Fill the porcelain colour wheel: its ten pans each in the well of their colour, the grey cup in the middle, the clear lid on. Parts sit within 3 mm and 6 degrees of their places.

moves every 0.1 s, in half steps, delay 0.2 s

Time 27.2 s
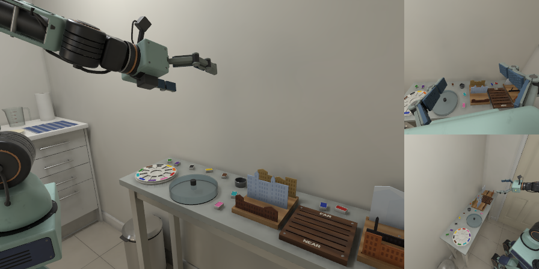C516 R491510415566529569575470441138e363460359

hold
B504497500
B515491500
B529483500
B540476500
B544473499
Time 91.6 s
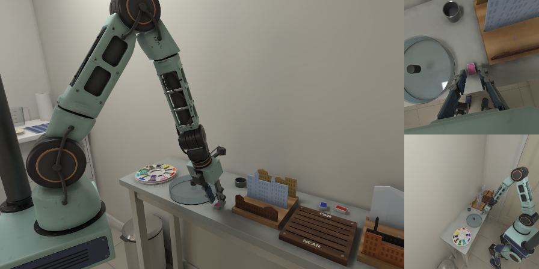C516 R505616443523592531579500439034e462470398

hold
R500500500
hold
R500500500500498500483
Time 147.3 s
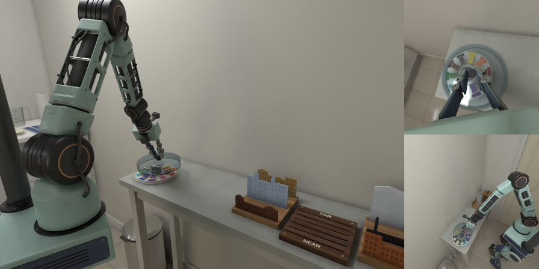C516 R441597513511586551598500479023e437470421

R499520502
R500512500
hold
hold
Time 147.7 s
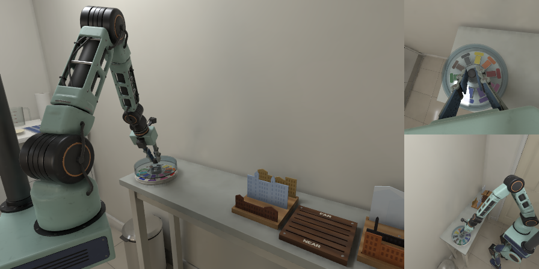C516 R437603516511585551598500480023e434473427

R501498498
hold
hold
hold
R501500498
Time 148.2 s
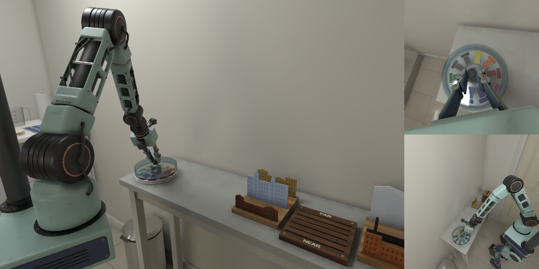C516 R438604516511585551598500479023e434474427

R500502497
R498506499
R500510500
R500512500
R498512499
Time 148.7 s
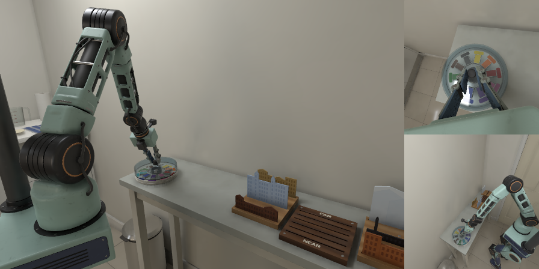C516 R437604516511585551598500479023e435474428

R498510499
R500510500
R500506500
hold
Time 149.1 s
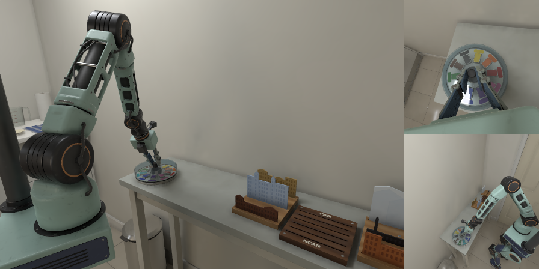C516 R437607516511585551598500479023e437476429

hold
R500500500500500500521
hold
hold
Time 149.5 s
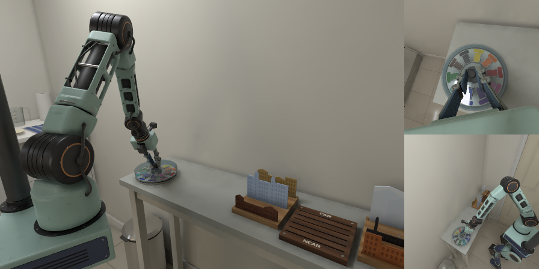C516 R437608516511585551598500479023e438476430

hold
hold
hold
R500488497
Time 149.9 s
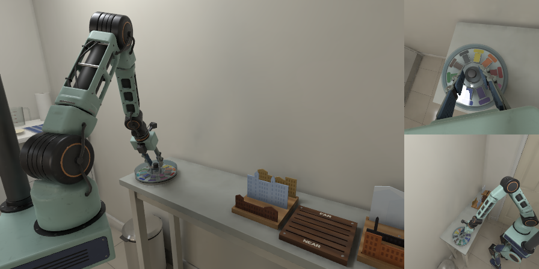C516 R437608516511585551598500480044e438476430

R499464494
R497436485
R494416469
R493414452
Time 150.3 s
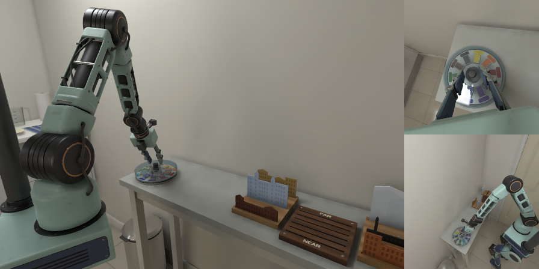C516 R437603515511585551598500480044e435474428

R493424437
R490440437
R492462450
R494482469
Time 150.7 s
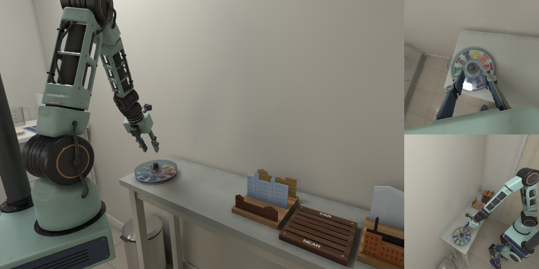C516 R436585504511585552598500479044e433463409

R497494487
R500500497
hold
hold
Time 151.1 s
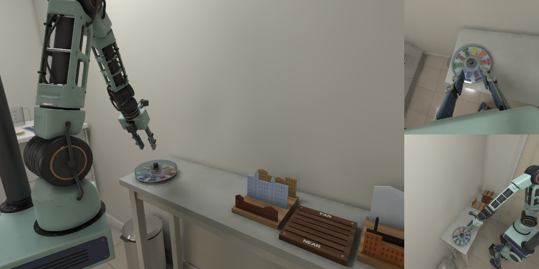C516 R435580498511585551598500480044e431460399

hold
hold
hold
hold
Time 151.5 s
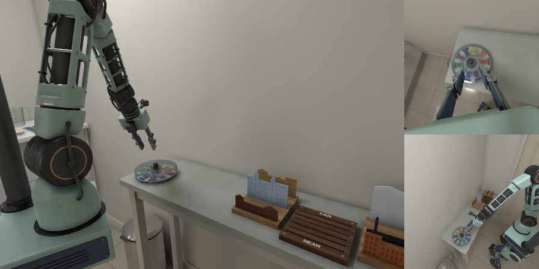C516 R435581498511585551598500480044e431460399

hold
hold
hold
hold
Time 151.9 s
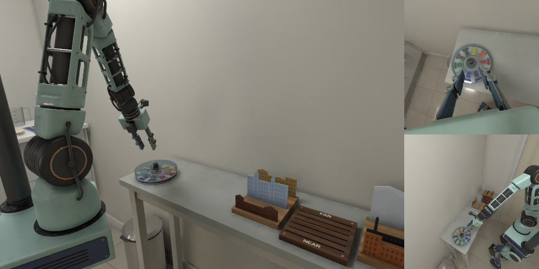C516 R435581498511585551598500480044e431460399

done
